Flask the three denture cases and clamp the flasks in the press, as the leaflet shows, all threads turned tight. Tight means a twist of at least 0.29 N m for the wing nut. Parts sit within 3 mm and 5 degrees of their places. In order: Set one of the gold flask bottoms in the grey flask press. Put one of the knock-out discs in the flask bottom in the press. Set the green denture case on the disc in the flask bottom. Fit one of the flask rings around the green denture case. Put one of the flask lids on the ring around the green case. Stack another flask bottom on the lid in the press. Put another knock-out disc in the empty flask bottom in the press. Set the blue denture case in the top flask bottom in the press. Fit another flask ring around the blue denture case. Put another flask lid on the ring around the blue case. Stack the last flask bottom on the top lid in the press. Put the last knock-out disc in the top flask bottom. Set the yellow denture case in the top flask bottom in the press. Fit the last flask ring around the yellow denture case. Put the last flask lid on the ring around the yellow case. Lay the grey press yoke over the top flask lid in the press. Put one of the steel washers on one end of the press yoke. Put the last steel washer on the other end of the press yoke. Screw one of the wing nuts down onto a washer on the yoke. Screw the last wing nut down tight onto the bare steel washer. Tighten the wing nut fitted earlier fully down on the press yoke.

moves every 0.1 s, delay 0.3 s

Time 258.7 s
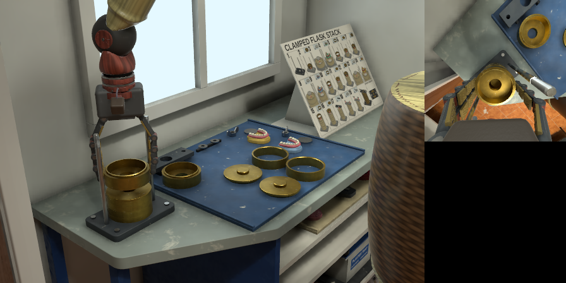C522 R452613485500600500599500516093e518463462

R502500499
R502505499
R502506499
R501503500
R501502500
R502502500
hold
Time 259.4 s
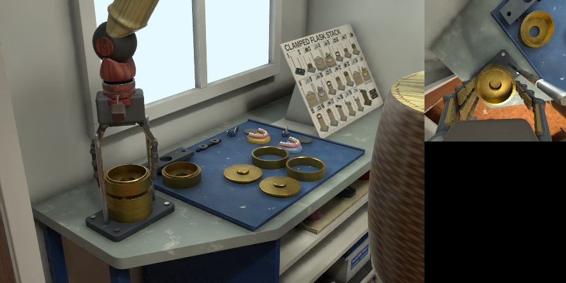C522 R451617485500600500599500516093e517466462

hold
hold
R502499500500500500510
hold
hold
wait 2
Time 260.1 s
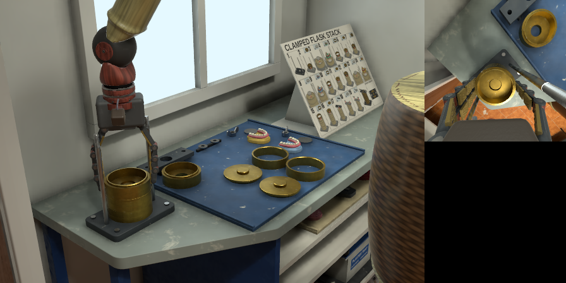C522 R452618485500600500599500516093e516467462

hold
R502493500
R502484500
R502470500
R502456500
